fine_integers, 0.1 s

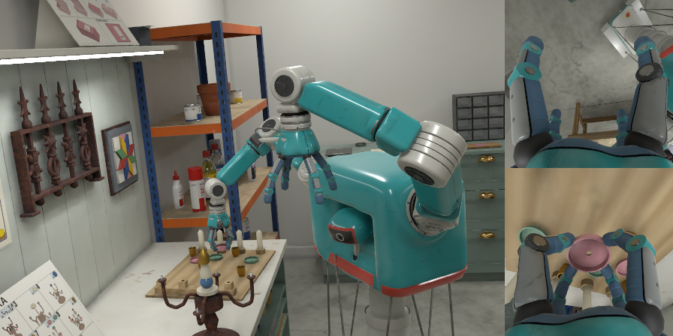R 264 -629 90, 1 0 -100, 48 -88 0, 50, tips 0 -32 122, 31 0 123, 0 32 123, -32 0 123. L 384 274 490, 0 0 -100, 0 -100 0, 126, tips 0 73 123, 73 0 123, 0 -73 123, -73 0 123. Base. Camera 891 1271 774, -37 -91 -20, -91 39 -9
26423,-62873,9048,30394,7811,95,5034,0,-3176,12229,3115,0,12251,0,3197,12270,-3171,0,12282,38369,27391,48995,31414,-4,4,12610,0,7272,12312,7280,0,12308,0,-7279,12308,-7280,0,12308,0,0,0

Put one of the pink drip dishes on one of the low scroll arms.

27559,-60324,14530,30292,8208,88,3545,0,-2150,11886,1467,0,11686,0,1456,11713,-1498,0,11738,38381,27403,48983,31410,-4,15,12610,0,7273,12311,7281,0,12308,0,-7279,12309,-7280,0,12308,0,-2,-3
